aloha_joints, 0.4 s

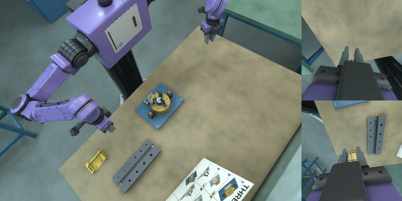R joints 165 98 33 128 -33 -137 -2, 364 -372 214, 1 2 -100, 100 0 1, 30. L joints 160 53 9 126 -49 -69 31, 401 309 132, 0 0 -100, -46 -89 0, 20. Torso joints 790. Base. Camera 715 -342 898, -38 22 -90, 74 66 -15
[2.794, 0.930, 0.153, 2.205, -0.851, -1.213, 0.549, 0.21, 2.877, 1.716, 0.569, 2.238, -0.578, -2.397, -0.041, 0.32, 0.790, 0.000, 0.000, 0.000]

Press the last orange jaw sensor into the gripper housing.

[2.793, 0.930, 0.153, 2.204, -0.851, -1.214, 0.548, 0.21, 2.709, 1.805, 0.702, 2.221, -0.643, -2.448, -0.103, 0.32, 0.790, 0.000, 0.000, 0.000]
